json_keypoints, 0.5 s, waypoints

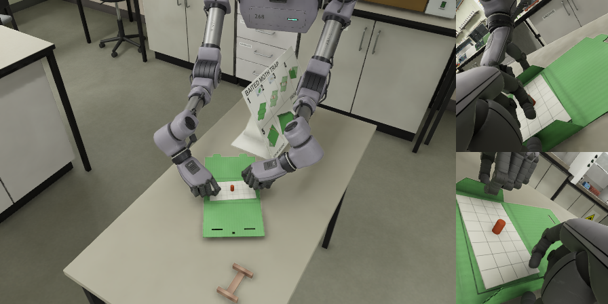R 659 -131 7, 5 17 -98, 52 84 17, 16, tips 16 25 108, 23 69 109, 5 43 73, -11 40 66, -27 37 59. L 606 18 22, 6 -24 -97, -23 94 -25, 11, tips 15 -28 109, 22 -64 109, 5 -43 74, -11 -40 67, -27 -37 60. Base. Camera 1448 100 921, -73 -15 -67, -21 98 1
{"right": {"points": [653.3, -151.3, 124.8, 650.1, -146.3, 3.6, 668.8, -116.2, 9.7], "thumb": [15.6, 24.8, 108.3], "index": [22.9, 68.6, 109.4], "middle": [5.0, 42.9, 73.4], "ring": [-11.3, 40.1, 65.8], "little": [-27.0, 37.4, 59.1]}, "left": {"points": [599.5, 47.0, 138.3, 602.9, 32.9, 18.2, 609.9, 3.7, 25.8], "thumb": [14.8, -28.0, 109.0], "index": [22.5, -64.3, 109.5], "middle": [5.0, -43.5, 73.9], "ring": [-11.3, -39.9, 66.5], "little": [-27.0, -37.2, 59.9]}, "base": [0.0, 0.0, 0.000]}

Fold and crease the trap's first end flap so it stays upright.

{"right": {"points": [653.1, -151.6, 117.9, 647.8, -147.2, -3.3, 667.2, -116.1, 2.6], "thumb": [15.7, 24.7, 108.4], "index": [22.8, 68.4, 109.9], "middle": [5.0, 45.0, 80.9], "ring": [-11.4, 40.1, 65.9], "little": [-27.1, 37.4, 59.2]}, "left": {"points": [599.4, 46.7, 138.1, 602.8, 32.0, 18.2, 609.5, 4.0, 25.5], "thumb": [15.4, -29.9, 108.0], "index": [22.4, -63.6, 109.1], "middle": [5.0, -44.0, 74.1], "ring": [-11.4, -40.2, 66.4], "little": [-27.0, -37.2, 60.0]}}
